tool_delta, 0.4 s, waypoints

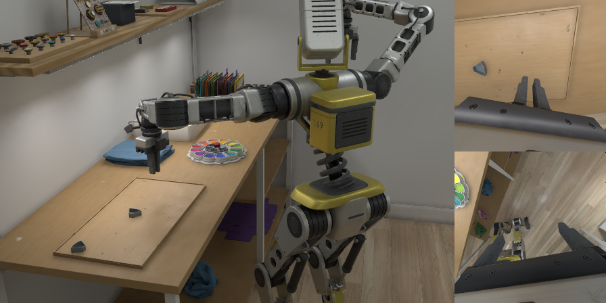R 425 434 2085, 0 100 0, 88 0 47, 110. L -255 701 1667, 0 100 0, 57 0 82, 12. Base. Camera 1588, -1 36 93, 100 2 0

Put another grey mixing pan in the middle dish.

L477400524500500481500 B500500500
